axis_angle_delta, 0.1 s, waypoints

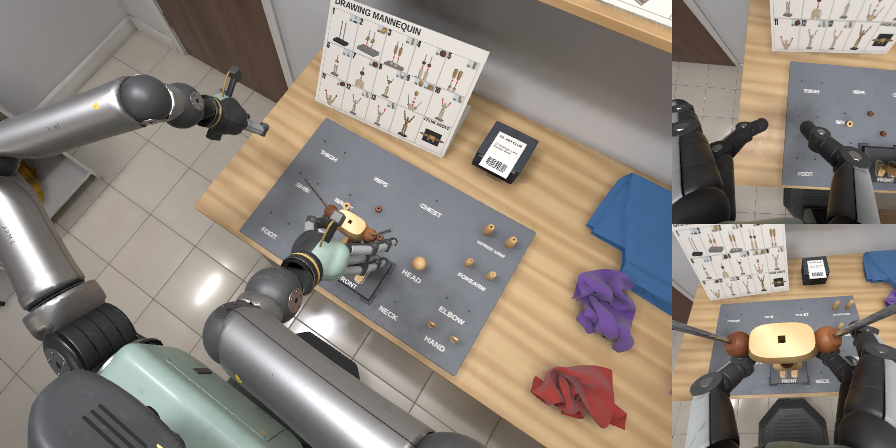R 472 -7 351, 72 0 -69, 1 -100 0, 53, tips 0 -36 145, 23 78 145, 0 35 147, -23 78 145. L 595 338 265, 50 0 -87, -1 -100 0, 36, tips 0 28 145, 23 -100 131, 0 -26 147, -23 -102 129. Base. Camera 304 -163 1049, 22 25 -94, 55 -83 -9

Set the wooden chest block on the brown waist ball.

right position: 0.0 0.0 -0.6; rotation: -0.01 1.00 -0.07 0.7; gripper: 3.8; thumb: 0.0 1.6 -0.3; index: 0.0 0.1 0.0; middle: 0.0 -2.4 -0.6; ring: 0.0 0.1 0.0
left position: 0.0 0.0 0.0; gripper: 3.6; thumb: 0.0 0.0 0.0; index: 0.0 -0.3 -0.3; middle: 0.0 0.0 0.0; ring: 0.0 0.0 0.0
base: 0.0 0.0 0.0
